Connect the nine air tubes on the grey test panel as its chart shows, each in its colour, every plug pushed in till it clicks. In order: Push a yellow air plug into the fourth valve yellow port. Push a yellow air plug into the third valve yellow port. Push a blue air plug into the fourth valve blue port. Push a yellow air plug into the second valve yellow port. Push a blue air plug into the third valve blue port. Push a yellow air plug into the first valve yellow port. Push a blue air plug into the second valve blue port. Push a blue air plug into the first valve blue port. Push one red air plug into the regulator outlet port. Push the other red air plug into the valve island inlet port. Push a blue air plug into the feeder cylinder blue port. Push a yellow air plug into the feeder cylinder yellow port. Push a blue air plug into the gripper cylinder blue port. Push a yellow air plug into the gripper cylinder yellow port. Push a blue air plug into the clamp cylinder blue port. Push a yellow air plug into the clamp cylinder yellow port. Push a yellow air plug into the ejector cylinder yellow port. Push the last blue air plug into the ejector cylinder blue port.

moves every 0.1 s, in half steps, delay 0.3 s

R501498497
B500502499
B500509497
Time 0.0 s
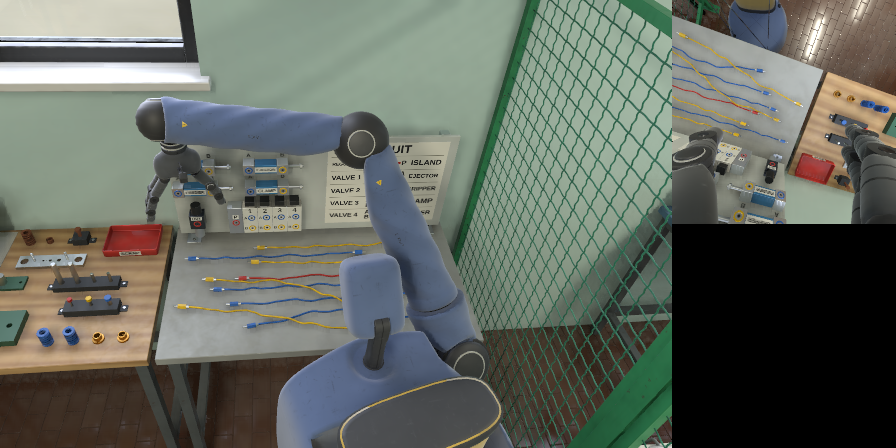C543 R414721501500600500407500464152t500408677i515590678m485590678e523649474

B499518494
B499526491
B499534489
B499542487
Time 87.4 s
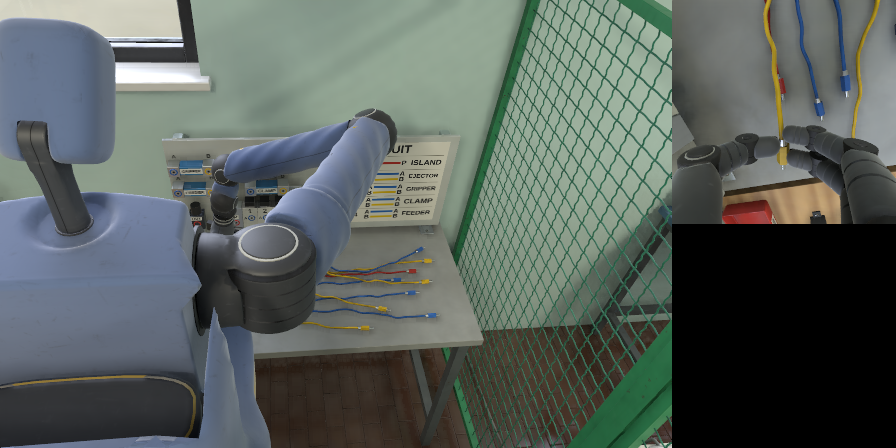C543 R427799530488599508475505403004t500484658i515507661m485514661e531663504

R534494514507536495500e511500495
R537494515507536495500t500510495i500490494m500490495e511500495
R537494515505536496500
R535494516504536494500t500511494m500489494
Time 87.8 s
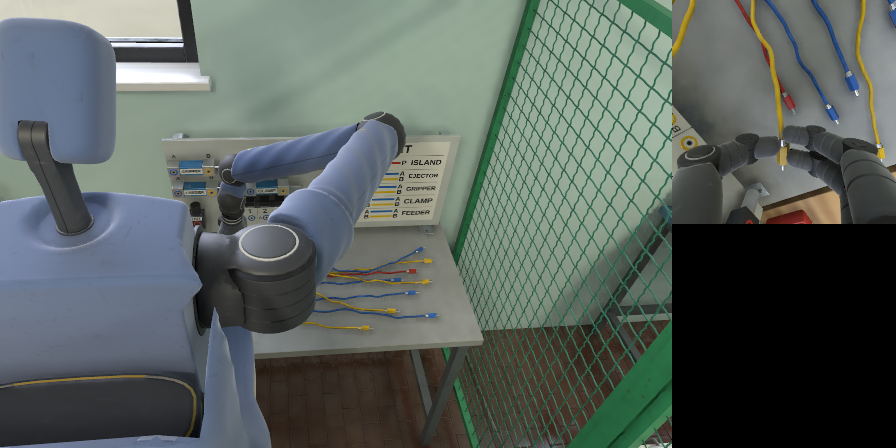C543 R435799534493599515450509414003t500484658i515507661m485514661e535664502

R537494515504534494500
R535494516504534494500t500512493i500489493m500488493
R534494514504536494500
R534494514503536492500
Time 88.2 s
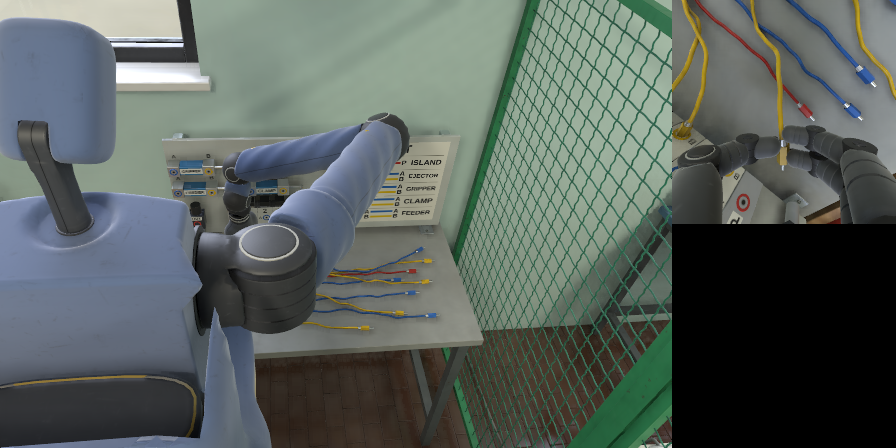C543 R444798538501598519428514432003t500485658i515507661m485514661e538664501

R537494515503534492500t500513493i500488493m500487493
R535494516501534493500e489500505
R533496517501536493500t500514492i500487492m500486492e487502505
R522508512501536493500t500515491e473510509
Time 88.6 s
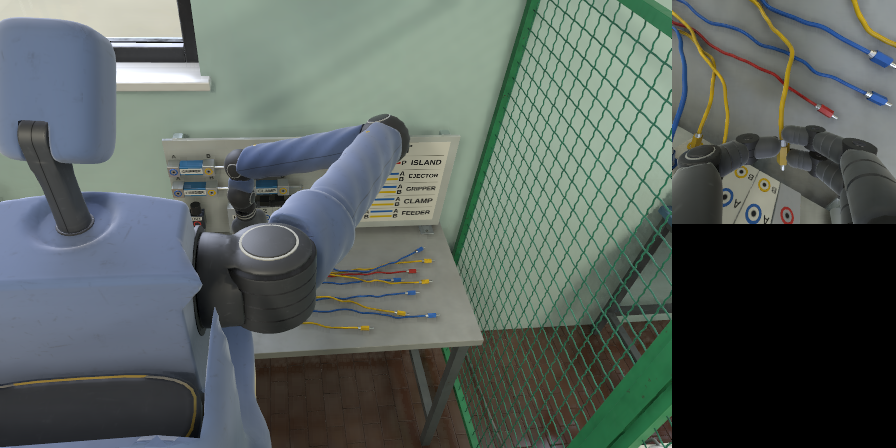C543 R453797542510597520413518454003t500485658i515507661m485514661e538665501

R511524511501532493500i500486492m500485492e457506516
R500534526502520495500e446500521
R494536544501508497500t500516490i500486491m500484491e452510516
R494522544t500517490i500486491e469512509
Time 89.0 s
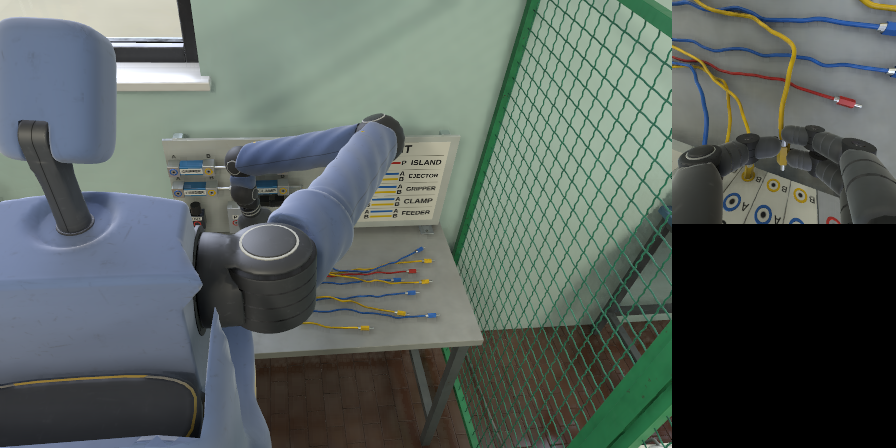C543 R459799545519597517405522479002t500485658i515506661m485514661e535665502

R497506534i500485490m500483490
R497496519
Rt500515491i500487492m500485492
R498496496t500514492i500488492m500486492
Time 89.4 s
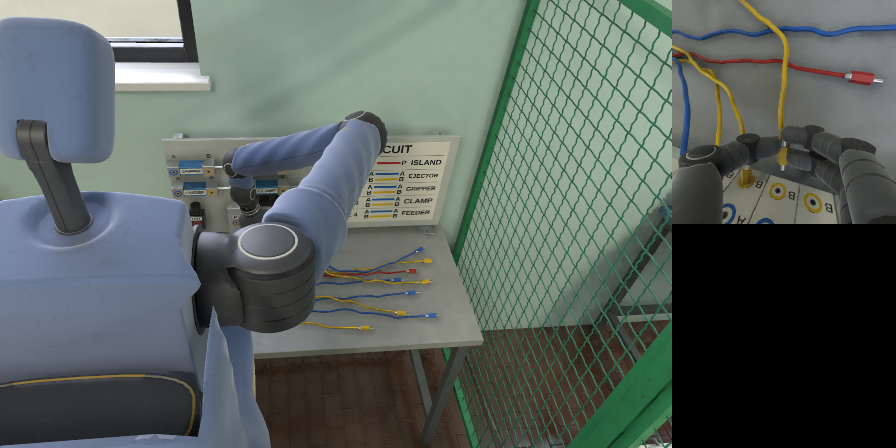C543 R459806554522596516404524486002t500485658i515506661m485514661e525666505

hold
R498498501500502500500
R497498514499506498500
R496496528497508499500
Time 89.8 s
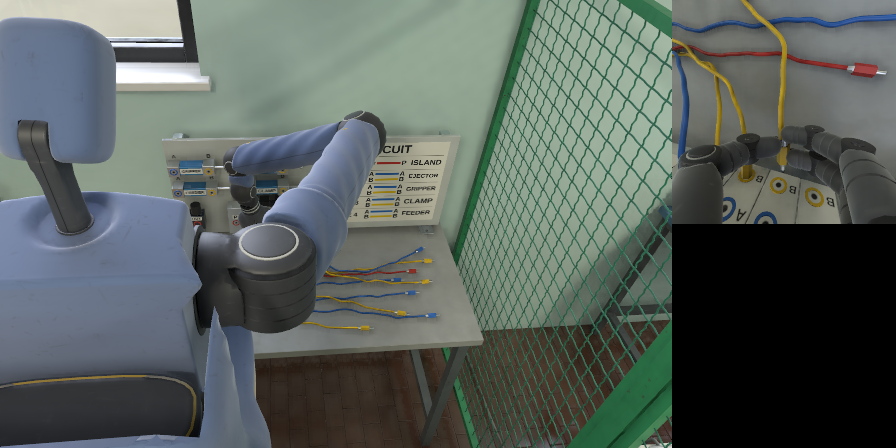C543 R459805556522596516404524485002t500485658i515506661m485514661e525666505

R495494530497506499500
R496494526497504499500
R496496521
R498496516
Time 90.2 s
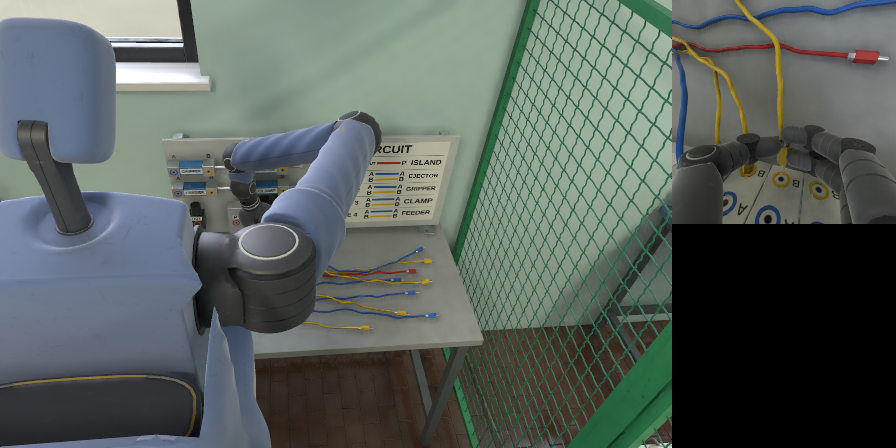C543 R459805560523596514404524489002t500485658i515506661m485514661e522667506

R497496508
Rt500515490i500486491m500485491
Rt500517489i500485490m500483490
Rt500519488i500484489m500482489
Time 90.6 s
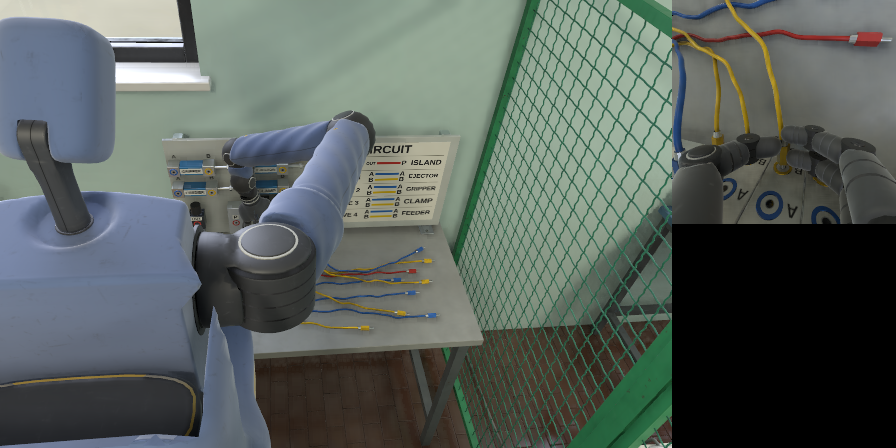C543 R458805564523597512404524490002t500485658i515506661m485514661e518667507

hold
hold
R498496505
R497496514
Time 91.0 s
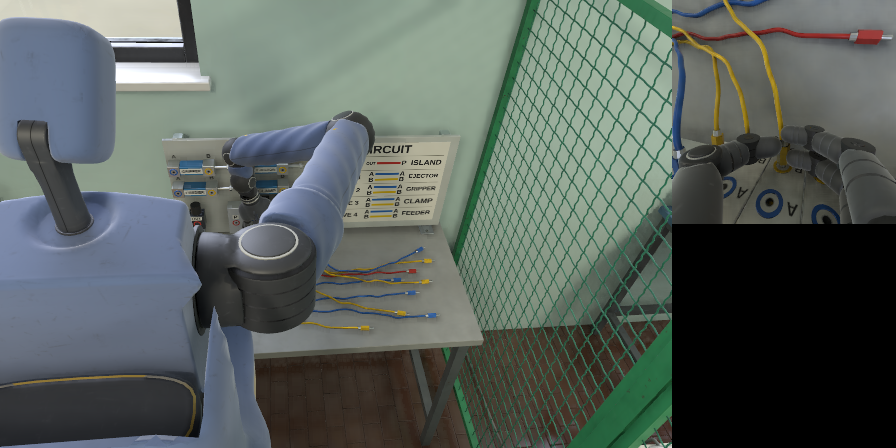C543 R458805565523596512404525490002t500486658i515506661m485514661e518667507

R495496519
R496496521
R496496517
hold
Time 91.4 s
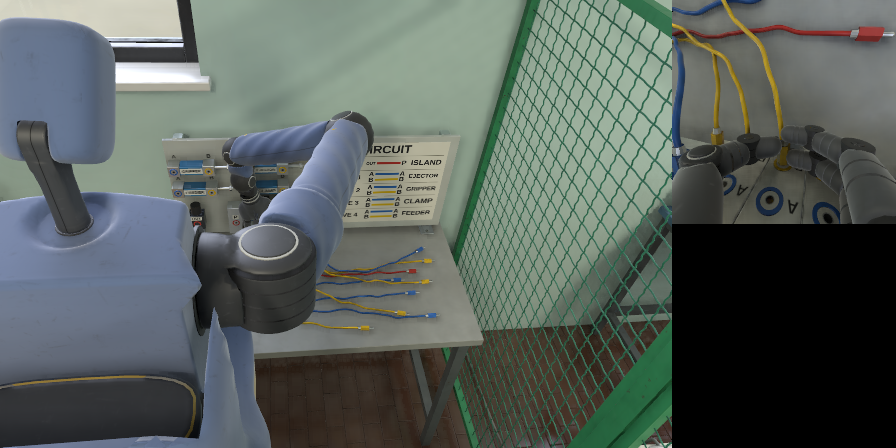C543 R458805566523596512404525490001t500486658i515506661m485514661e517668507

R497496514
hold
Rm500482490
R498496505t500512492i500491493m500488493
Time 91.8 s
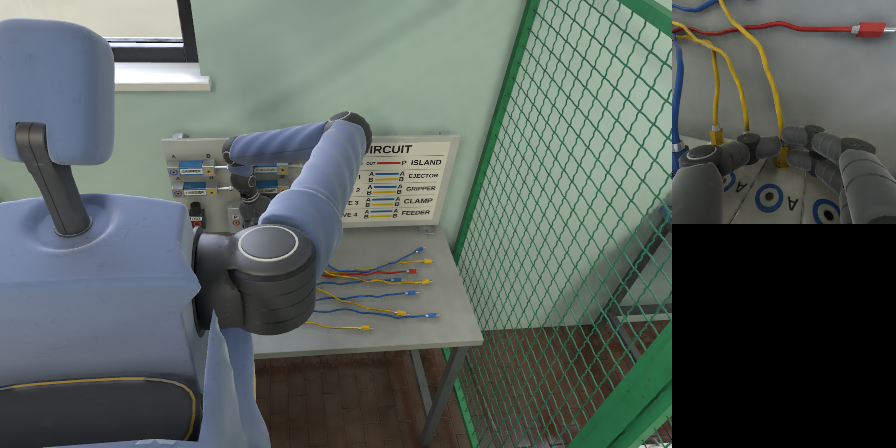C543 R458805567523596512404525490001t500486658i515506661m485514661e516668507

R499496498t500501497i500505497m500499497
R498496496t500492500i500513499m500507499
Rt500491500i500515499m500509499
R498494496t500491502i500512500m500509500
Rt500496501i500506500
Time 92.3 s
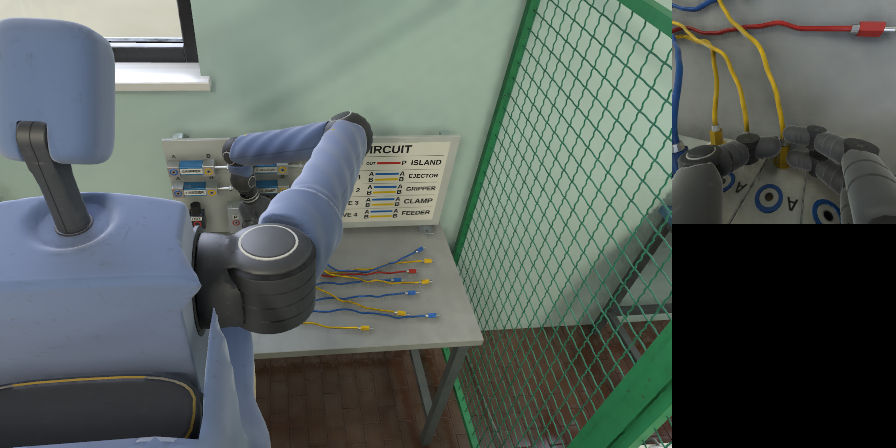C543 R458806567523596513404525490005t500485658i515510660m485514660e517668507

Rt500499500i500501500m500502500
Rt500501500m500499500
R498496496
R495482489e501488502
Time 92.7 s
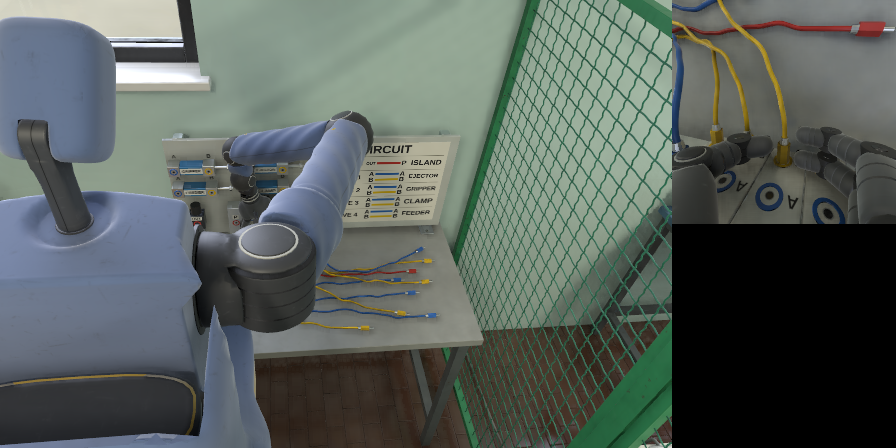C543 R458805567523596513404524490025t500476659i515523660m485523660e517668507

R493466479
R498450470500504500500
R510444466500508500500e530472494
R536442466499516503500e539444495
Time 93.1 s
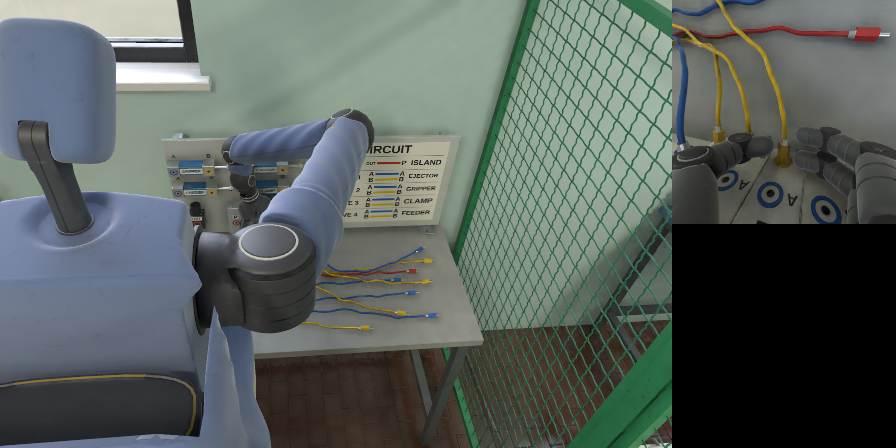C543 R457803565523596513404524490023t500477659i515522660m485522660e518666507

R560442468500526504500e557444487
R579450467500532504500e584470472
R592462466500534504500e593484463
R598480465500536504500e590492460
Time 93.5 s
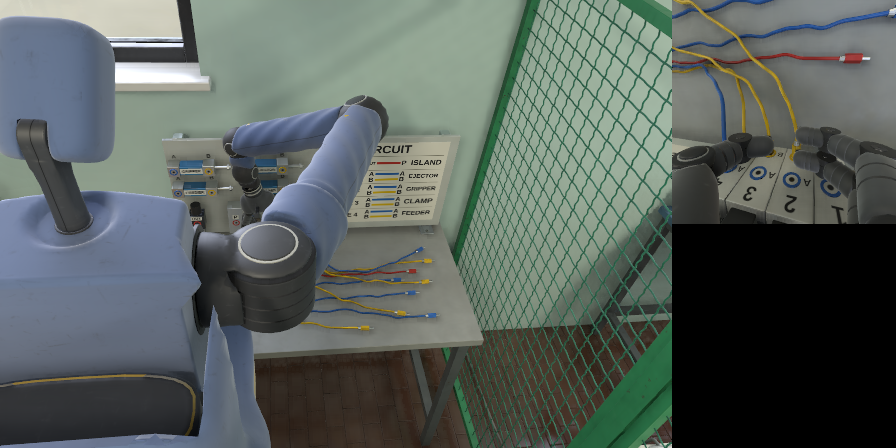C543 R463791558523597511403523499023t500477659i515522660m485522660e525657506

R598490465500536506500e588500457
R596500464500534506500e590506450
R597508462502534504500e584510447
R596514464503534503500
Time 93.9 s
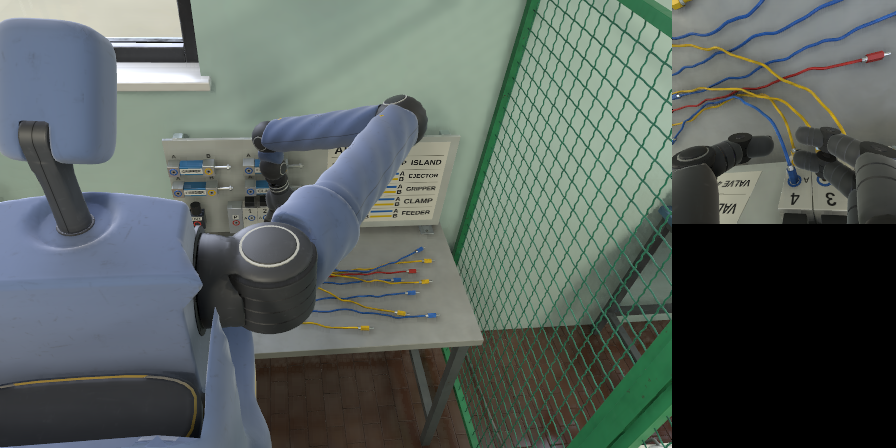C543 R484785551521598507405518525023t500477659i515522660m485522660e545651499

R597524462502534504500
R596524464503534503500
R596526464503534503500e567514442
R595526463503532503500e565514438
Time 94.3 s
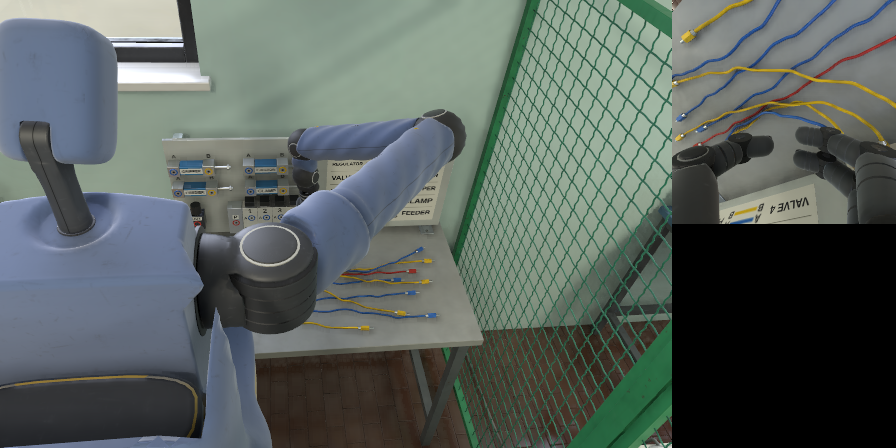C543 R506788544518598503414514550023t500477659i515522660m485522660e565652487

R593524463506532504500e564516434
R593526463506534504500e562522431
R595528463505534502500
R594526465505532502500
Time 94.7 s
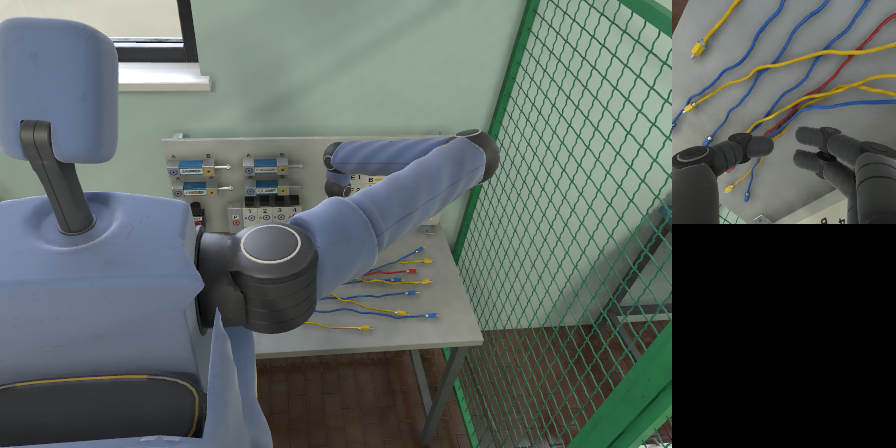C543 R528794536516599501430510570023t500477659i515522660m485522660e581655474

R594526465505532502500
R593526463506534500500
R591526464506534500500
R588524466507530501500e532502448
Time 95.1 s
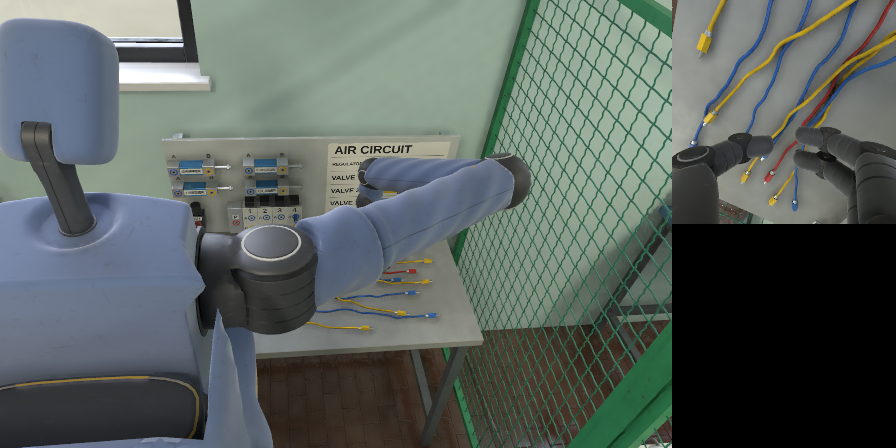C543 R550801529514599501450506587023t500477659i515522660m485522660e595659458

R580520469506528500500
R560514477504520500500
R537510485503514501500
R518502490
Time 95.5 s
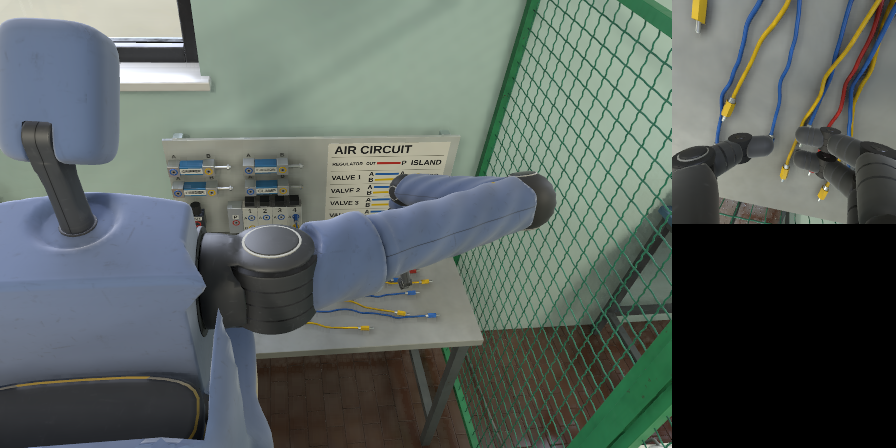C543 R570808522513599502473502596023t500477659i515522660m485522660e604660445

hold
hold
hold
R499510498
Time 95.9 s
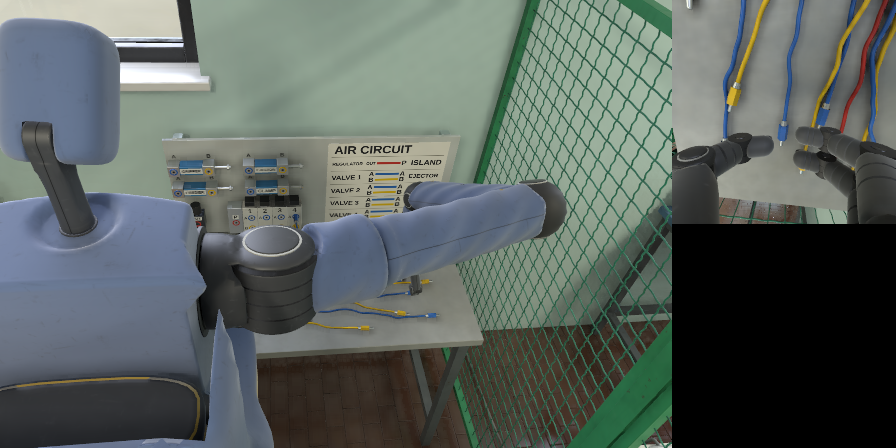C543 R578810519513599502482500598023t500477659i515522660m485522660e607660439

R499522498501502497500
R498530496
R497534497
R499530498
R498524496
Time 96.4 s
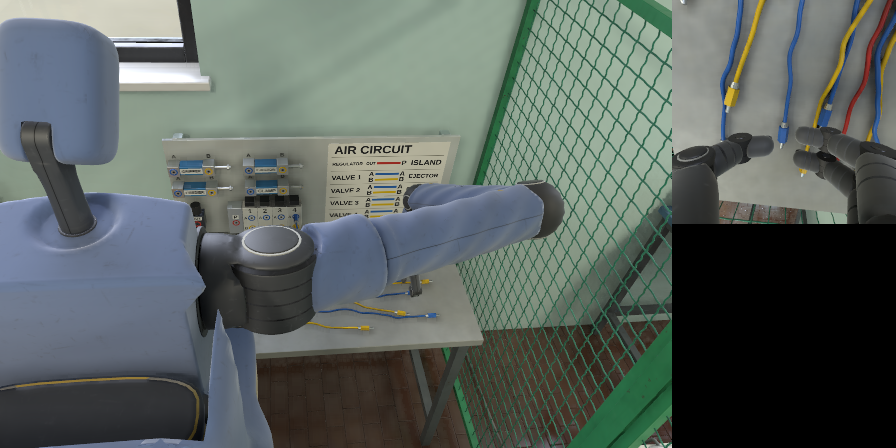C543 R578813519514599502483500599023t500477659i515522660m485522660e606662440

R497520497
R499516498e491506515
R499508498e492506512
hold
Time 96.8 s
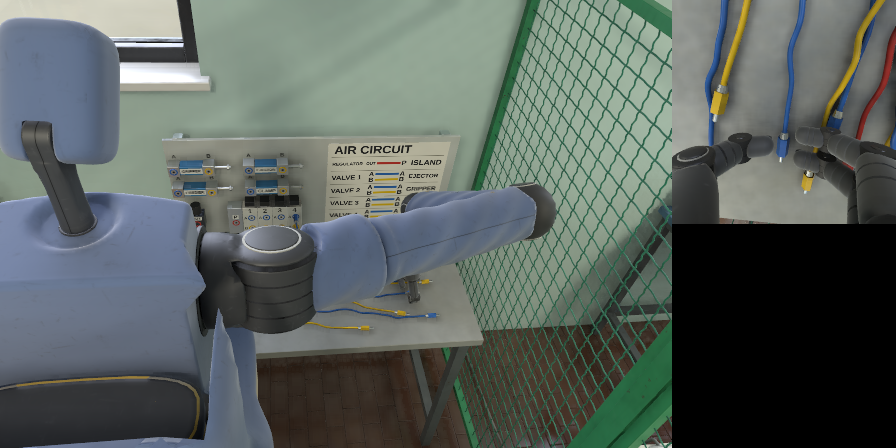C543 R578820519514599502483500599023t500477659i515522660m485522660e605665443

R500500496500502500500i500501502
Ri500501503
Ri500502503
Rt500504500i500498502m500496500
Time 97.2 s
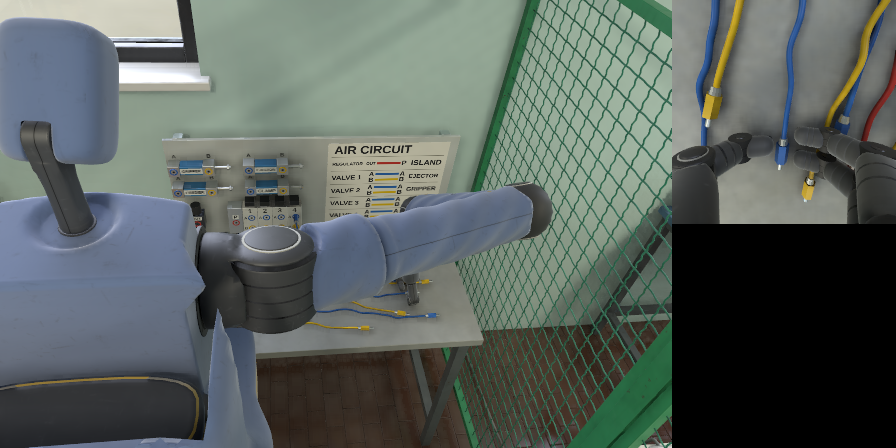C543 R578823520514599503483500599022t500477659i515521658m485522660e604666444

Rt500505500i500497502
Rm500495501
Rt500504500i500497501m500495500
R500500494t500503500i500496501m500495500
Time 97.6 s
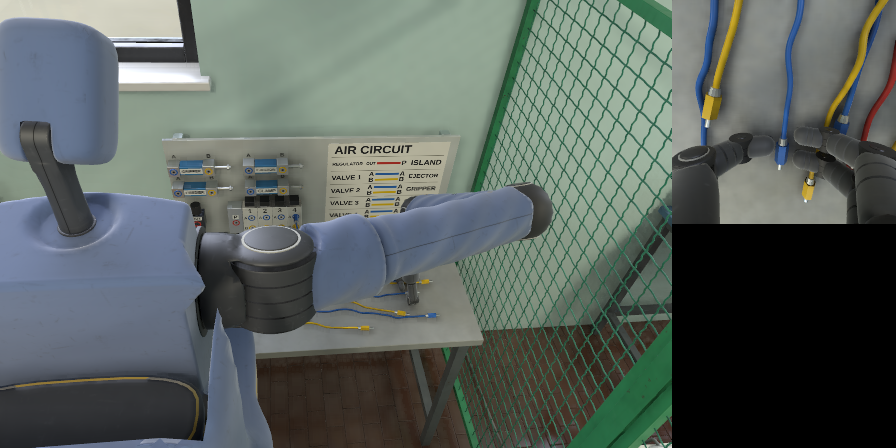C543 R578823520514599503484500599019t500479659i515520659m485520660e604666444

Rt500503500m500495500
Rt500498500i500497501m500499500
Ri500496501m500501499
Rm500501499
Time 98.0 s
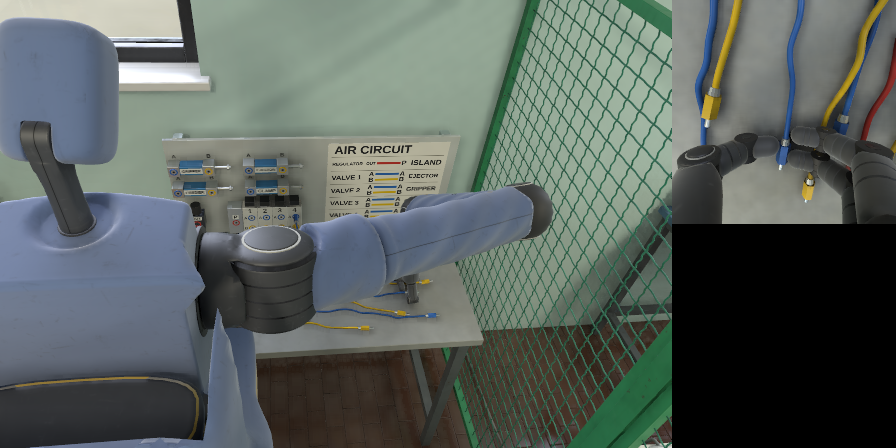C543 R578823520514599503484499599010t500483659i515517659m485515660e604666444

Ri500496501
Ri500496501
Ri500496501
Ri500496501
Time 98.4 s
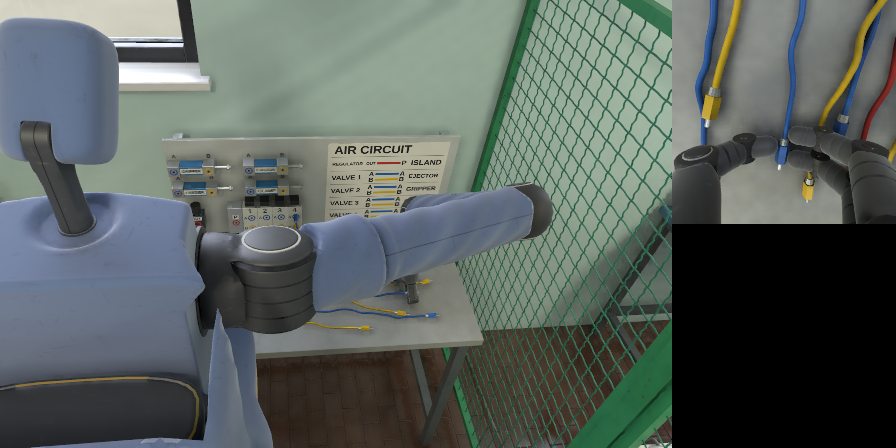C543 R578823520514599503484499599011t500481659i515514659m485515660e604666444

Ri500496501
Ri500496501
Ri500496501
Ri500495500
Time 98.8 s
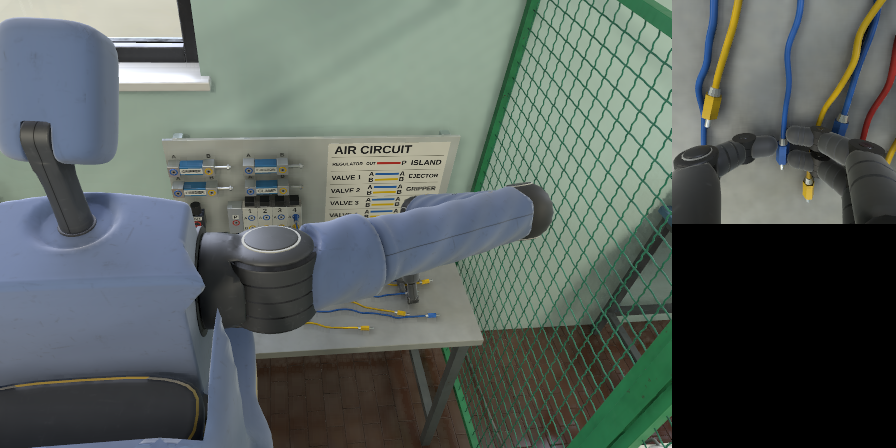C543 R578822520514599503484499599010t500481659i515511660m485515660e604666443

R500498494
R500482494i500495500
R498464496i500495500
R498440501499498498500t500505498i500498498m500498499
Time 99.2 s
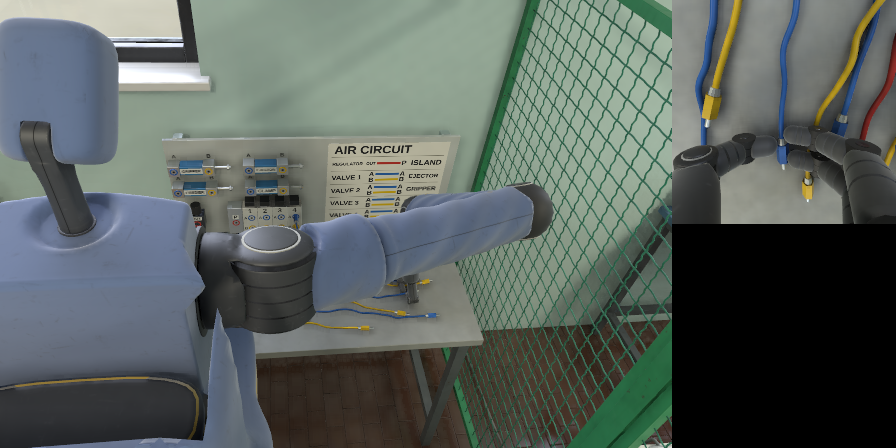C543 R578822520514599503484499599009t500481659i515508660m485515660e604666443

R497426499499496498500t500513493i500493494m500491496
R499420498501492497500t500519489i500488491m500486493e513468484
R498416501501488497500t500519488i500485490m500485492
R499408503500482494500t500518490m500485492
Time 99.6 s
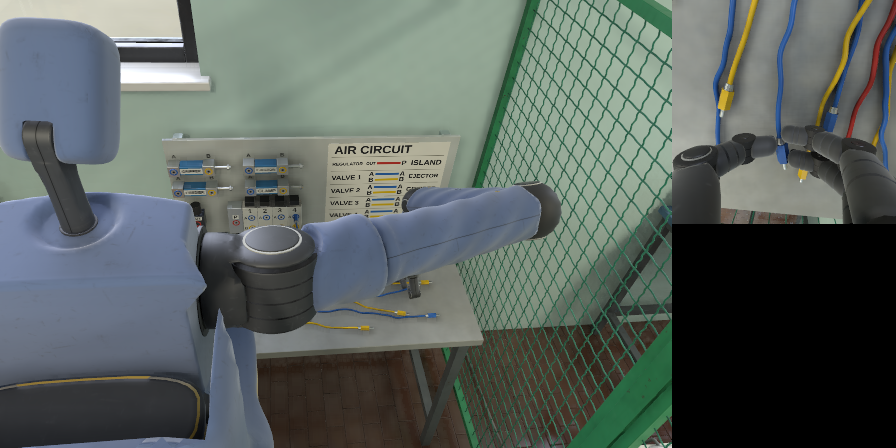C543 R578813519514599503483500599007t500481659i515506660m485516660e606663441

R501404502499476492500
R502402506501472491500i500484491
R502402506502468490500i500483490m500484491
R502402504504466490500
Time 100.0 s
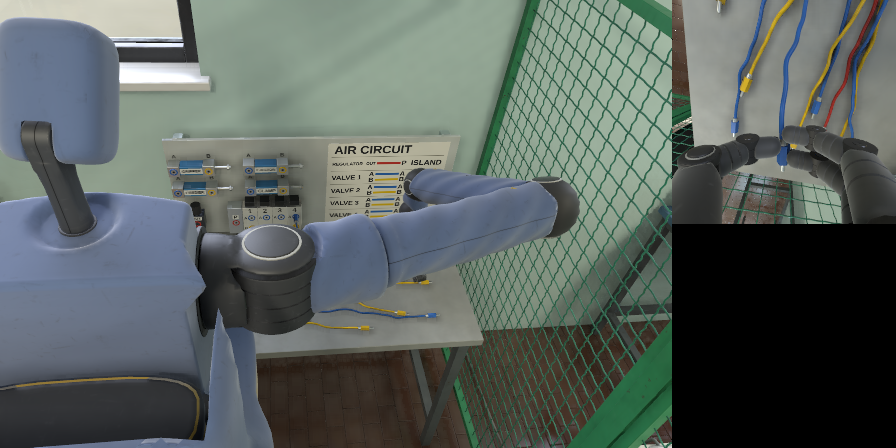C543 R578794520517598506471499596003t500485658i515507660m485514660e610655435

R500402504504464490500
R502404504504466490500t500518489m500484491e514476466
R504404505505468491500
R502404506505466491500
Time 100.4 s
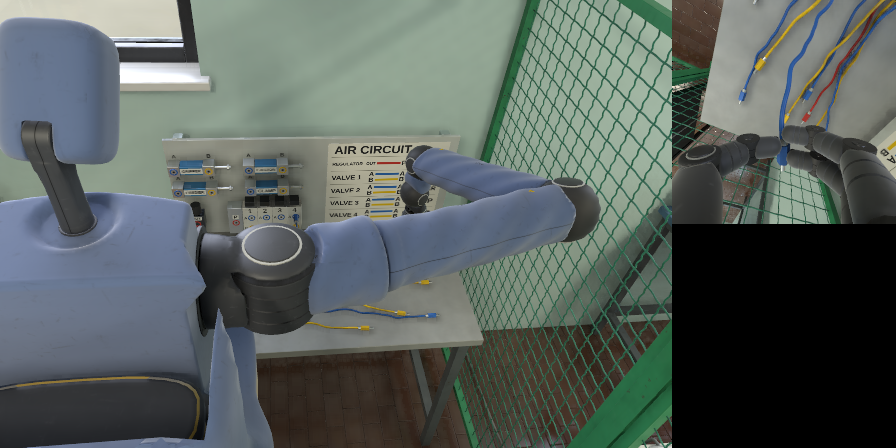C543 R579773521522597514448499586002t500485658i515507661m485514660e614650426

R502406504505466491500
R502402504508466492500
R502402506508466494500
R504402505508466494500
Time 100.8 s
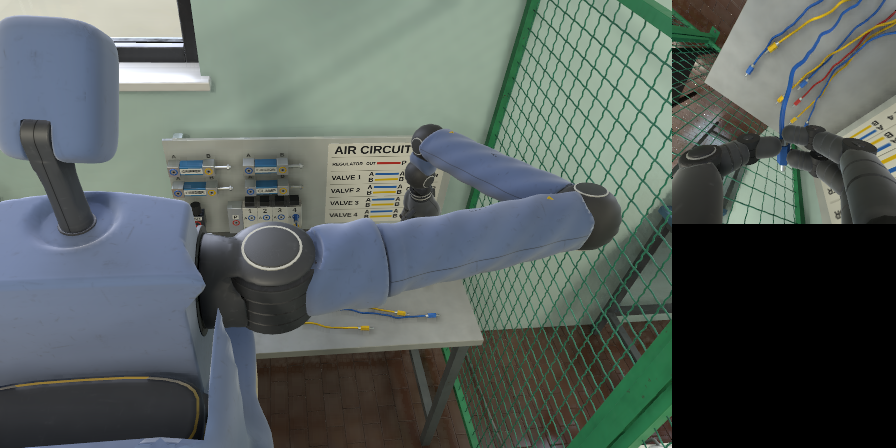C543 R580752523523594524428500569002t500486658i515507661m485514660e618645417

R502404504508466494500
R502406504508466494500
R504406505509466496500
R504404505510466498500e508508451
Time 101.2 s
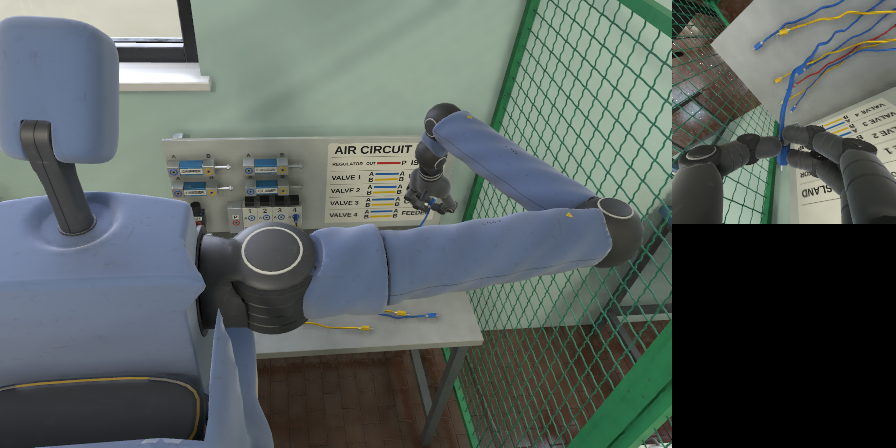C543 R581730525519591536412500547002t500486658i515507661m485514660e621643405

R502402506510468498500e507510454
R504404505510468498500e506508458
R504404505510466498500e504508464
R503410503511468500500
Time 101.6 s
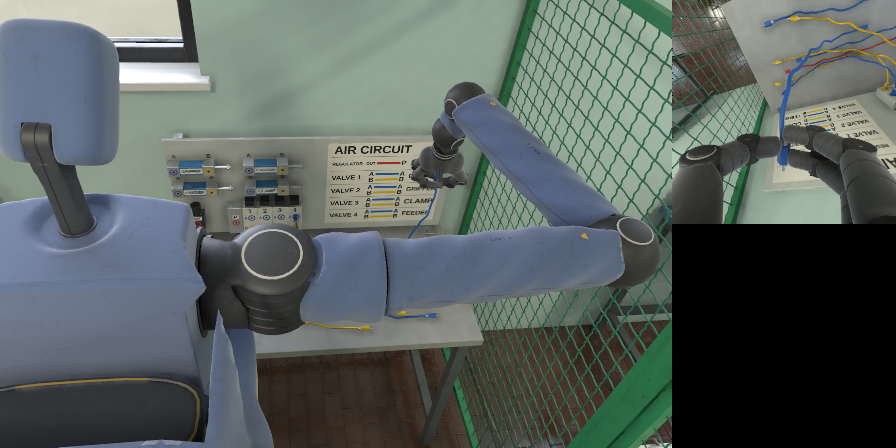C543 R582709526511588546403500523002t500486658i515507662m485514660e624644394

R502418504509472501500
R501438502506480500500
R501458502504486500500
R500478500503492501500
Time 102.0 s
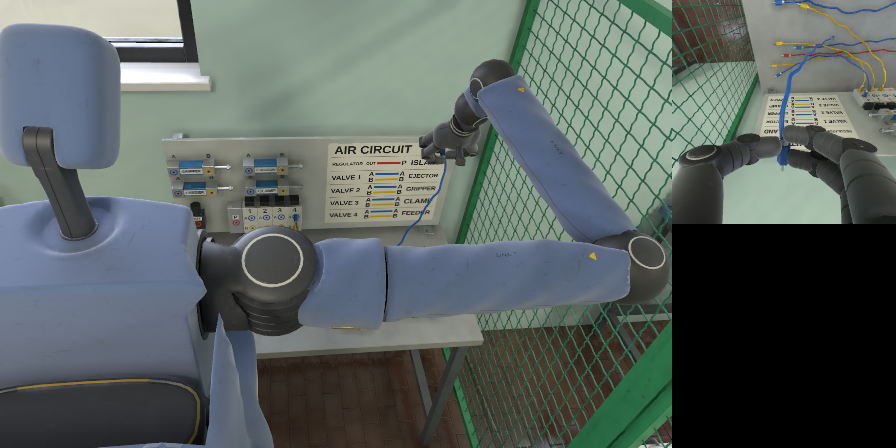C543 R583689528499584554400500498002t500486658i515507662m485514660e625645387

hold
hold
hold
R480506500
